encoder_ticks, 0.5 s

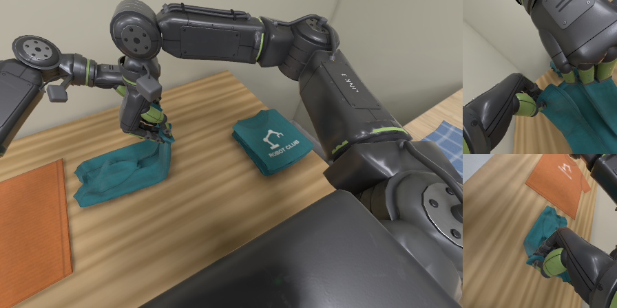R joints 95 24 -81 99 98 -82 -9, 417 -18 159, -2 -32 -95, 8 94 -32, 2, tips 15 30 124, 21 47 124, 4 47 126, -13 47 122, -28 49 109. L joints 80 18 -66 62 118 -71 -59, 550 -30 158, -3 -33 -94, 9 94 -33, 1, tips 15 -40 125, 23 -56 126, 3 -56 127, -12 -47 121, -28 -50 109. Torso joints 339. Base. Head -28 55. Camera 87 -34 496, 50 -27 -82, -47 -88 0
3126,2319,1128,3178,3166,1113,1949,2,15,30,124,21,47,124,4,47,126,-13,47,122,-28,49,109,2955,2251,1295,2750,3389,1244,1381,1,15,-40,125,23,-56,126,3,-56,127,-12,-47,121,-28,-50,109,339,0,0,2048,1730,2673

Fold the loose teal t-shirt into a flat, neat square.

3149,2266,1111,3134,3172,1090,1960,0,19,63,109,19,29,115,5,37,120,-13,48,122,-28,49,109,2937,2275,1320,2754,3413,1236,1356,0,20,-77,105,19,-35,117,5,-42,120,-12,-47,121,-28,-50,109,341,0,0,2048,1731,2673
